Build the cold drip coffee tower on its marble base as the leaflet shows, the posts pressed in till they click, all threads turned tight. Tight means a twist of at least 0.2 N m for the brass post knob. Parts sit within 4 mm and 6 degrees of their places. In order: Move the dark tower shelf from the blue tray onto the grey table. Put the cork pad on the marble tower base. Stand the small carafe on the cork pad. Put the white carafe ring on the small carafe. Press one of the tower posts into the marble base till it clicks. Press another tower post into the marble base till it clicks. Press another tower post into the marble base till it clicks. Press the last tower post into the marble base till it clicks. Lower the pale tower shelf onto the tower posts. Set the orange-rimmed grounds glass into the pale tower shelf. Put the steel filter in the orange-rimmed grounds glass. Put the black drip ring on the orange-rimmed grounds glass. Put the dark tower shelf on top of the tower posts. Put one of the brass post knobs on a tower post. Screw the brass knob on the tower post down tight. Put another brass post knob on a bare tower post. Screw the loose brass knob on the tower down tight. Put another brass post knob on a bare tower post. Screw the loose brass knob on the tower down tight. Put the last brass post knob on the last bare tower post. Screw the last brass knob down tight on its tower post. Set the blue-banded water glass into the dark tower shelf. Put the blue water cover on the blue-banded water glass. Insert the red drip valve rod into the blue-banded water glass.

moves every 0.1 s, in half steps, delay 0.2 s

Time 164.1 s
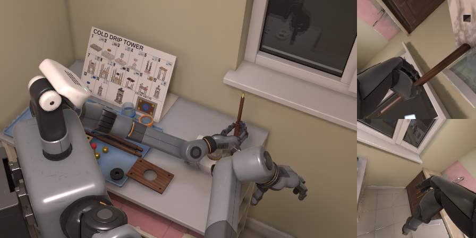C547 R566763428500600500591500541096t517487622i529606623m506607625r482607621e510721332 L560838555540499591409494540013t515467623i525437624m506437624r486443621e439798524

hold
hold
L498498499500500500500
hold
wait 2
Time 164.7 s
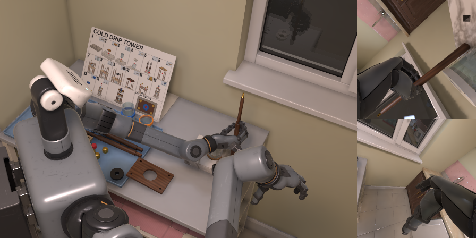C547 R566763428500600500591500541096t517487622i529606623m506607625r482607621e510721332 L560838555540499591409493540013t515467623i525437624m506437624r486443621e439798524

Lt503477491i499514495m500507497r500503499
Lt500496499i500502500m500501500r500501500
Lt500501500i500499500m500499500r500499500
Lt500501500i500499500m500499500r500498500
L498498499t500501500i500498500m500498500r500497500
Lt500502500i500498500m500498500r500497500
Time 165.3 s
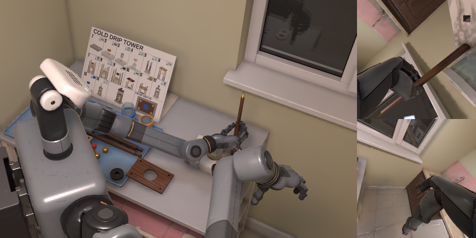C547 R566763428500600500591500541096t517487622i529606623m506607625r482607621e510721332 L560838555540499591409493540017t515469623i525435625m506436625r486442621e439798524

Lt500507500i501495500m500495500r499492500
Lt501506500r499492500
Lm500498500
Lt501501500i500501500
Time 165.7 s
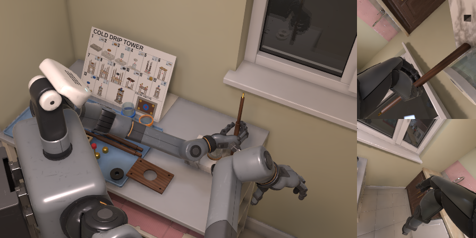C547 R566763428500600500591500541096t517487622i529606623m506607625r482607621e510721332 L560838555540499592409494540024t515473623i525431625m506432625r486436621e439798524

L499500497t501500500
L496498494
L491496485500498500500
L479498476498496499500
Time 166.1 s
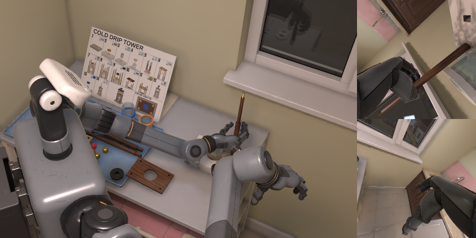C547 R566763428500600500591500541096t517487622i529606623m506607625r482607621e510721332 L560838554540499591409494540027t516475623i526431625m506431625r486432621e438798524

L465500470492492499500
L447500470488488497500
L434502471482484497500
L424504475477478497500
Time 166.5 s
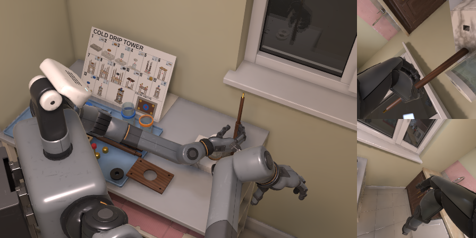C547 R566763428500600500591500541096t517487622i529606623m506607625r482607621e510721332 L552838548535504593407496536027t517475623i525431625m506431625r485432621e431802522

L418504479476474496500
L416504483476474496500
L415504485476474496500
L416504483476474496500
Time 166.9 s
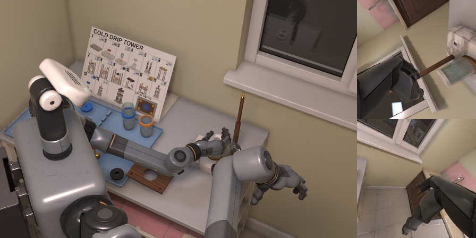C547 R566763428500600500591500541096t517487622i529606623m506607625r482607621e510721332 L537839544522518596402503521027t517475623i525431625m506431625r485432621e417808516

L416504483474474496500e443510470
L415504485474474496500e445508471
L414506484474474496500e445506467
L415506485476474496500
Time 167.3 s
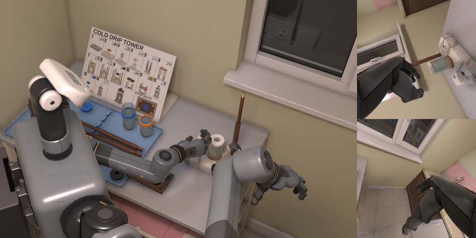C547 R566763428500600500591500541096t517487622i529606623m506607625r482607621e510721332 L518840540505537593400508502027t517475623i525431625m506431625r485432621e404811510

L415504485476474496500
L415504485474474496500
L415504485473474498500
L415506487473474498500
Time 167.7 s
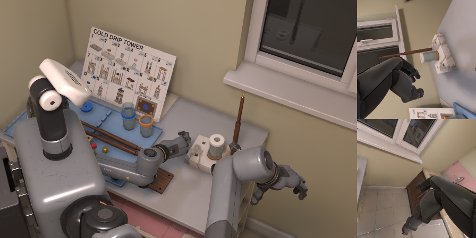C547 R566763428500600500591500541096t517487622i529606623m506607625r482607621e510721332 L498842536490555583402509482027t517475623i525431625m506431625r485432621e391810501

L418506495476474496500
L422506507476474496500e453484472
L428506523475474498500e460484482
L436506541473474498500e469484485
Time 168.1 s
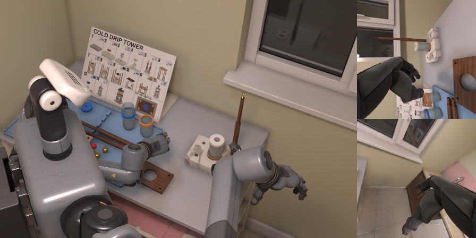C547 R566763428500600500591500541096t517487622i529606623m506607625r482607621e510721332 L480844534477571567408506462027t517475623i525431625m506431625r485432621e378807493

L441506556473474498500e476486490
L443506565475476498500e484490498
L445506571476476496500e488494504
L445506572474476496500
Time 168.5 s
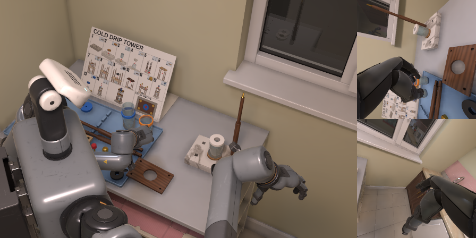C547 R566763428500600500591500541096t517487622i529606623m506607625r482607621e510721332 L464846544467584543418497442027t517475623i525431625m506431625r485432621e373804491

L443506572474476496500
L443506572476476496500
L443508570476476496500
L445508571475476498500
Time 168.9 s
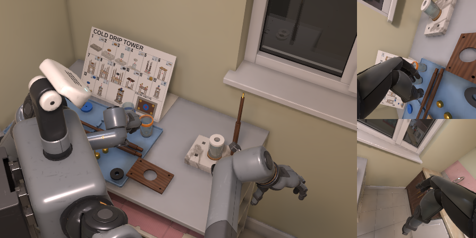C547 R566763428500600500591500541096t517487622i529606623m506607625r482607621e510721332 L451847560464591518430487430027t517475623i525431625m506431625r485432621e372803493

L445508572473476498500
L445508572474476496500
L444514568476476496500
L452524560477478497500
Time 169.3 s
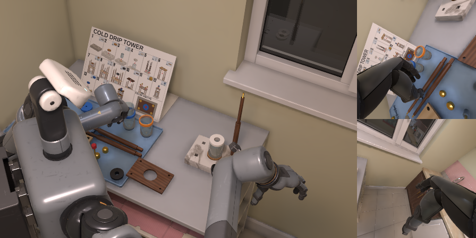C547 R566763428500600500591500541096t517487622i529606623m506607625r482607621e510721332 L439849575465593493444473422027t517475623i525431625m506431625r485432621e375804500

L463538549477480497500
L473558534479480498500
L485572522484482498500
L494576510488488497500
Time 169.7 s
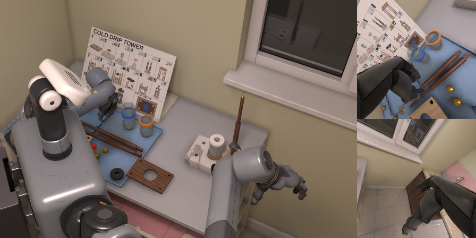C547 R566763428500600500591500541096t517487622i529606623m506607625r482607621e510721332 L430856584470591473455461420027t517475623i525431625m506431625r485432621e380804508

L499566502492492499500
L501548498496494500500
L500526500498496499500
L500510500
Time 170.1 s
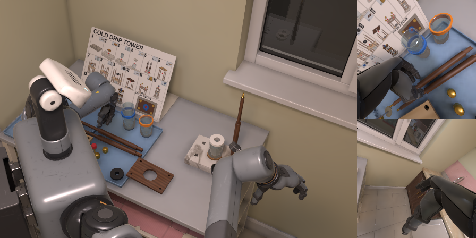C547 R566763428500600500591500541096t517487622i529606623m506607625r482607621e510721332 L429871586474589462461454420027t517475623i525431625m506431625r485432621e386806510

L500502500
hold
hold
L501510498
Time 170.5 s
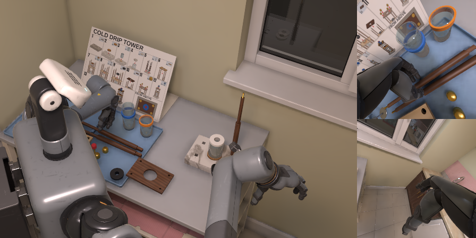C547 R566763428500600500591500541096t517487622i529606623m506607625r482607621e510721332 L429873586474588461462454420027t517475623i525431625m506431625r485432621e386806510

L501520498
L501524498
L500524500
L500518500
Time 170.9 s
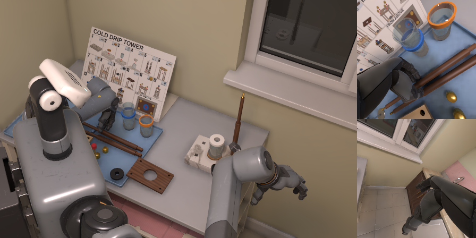C547 R566763428500600500591500541096t517487622i529606623m506607625r482607621e510721332 L429877586474588461462454420027t517475623i525431625m506431625r485432621e387806509

L500512500
hold
hold
hold
